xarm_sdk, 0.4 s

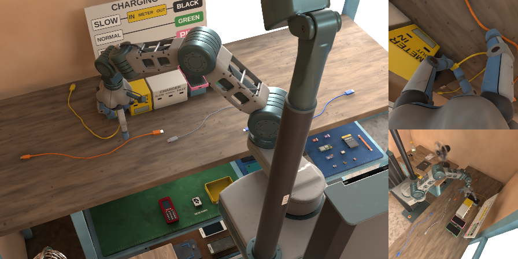R 588 360 52, 23 -1 -97, 1 100 0, 7, tips 0 -12 156, 97 0 156, 0 14 157, -97 0 156. Base. Camera -489 533 1123, 62 -26 -74, -38 -92 0
arm.set_servo_cartesian([587.6, 360.2, 52.5, -179.8, 13.0, 179.3])
arm.set_gripper_position(37)
arm.move_thumb(0.0, -12.0, 156.4)
arm.move_index(97.2, 0.0, 155.9)
arm.move_middle(0.0, 14.1, 157.3)
arm.move_ring(-97.0, 0.0, 156.0)
base.move(0.0, 0.0, 0.0)

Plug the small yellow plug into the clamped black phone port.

arm.set_servo_cartesian([587.5, 360.8, 52.1, -179.8, 13.0, 179.2])
arm.set_gripper_position(60)
arm.move_thumb(0.0, -14.6, 156.3)
arm.move_index(96.8, 0.0, 156.1)
arm.move_middle(0.0, 15.0, 157.1)
arm.move_ring(-97.5, 0.0, 155.5)
